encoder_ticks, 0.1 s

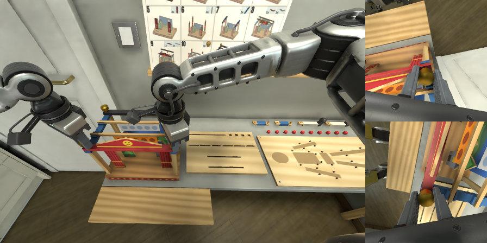R joints 97 17 -103 108 -87 78 161, 360 -10 242, 0 0 -100, 95 32 0, 26. L joints 78 62 -81 115 84 -91 -161, 396 258 242, 0 0 -100, 55 83 0, 26. Torso joints 485. Base. Head -7 47. Camera 119 -10 598, 68 -8 -73, -12 -99 0
3151,2244,880,3275,1063,2934,3880,26,2933,2748,1126,3353,3005,1015,216,26,485,0,0,2048,1969,2583

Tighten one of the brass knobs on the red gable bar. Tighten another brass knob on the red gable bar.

3150,2245,882,3275,1062,2936,3814,20,2930,2748,1130,3353,3004,1013,282,20,485,0,0,2048,1969,2583
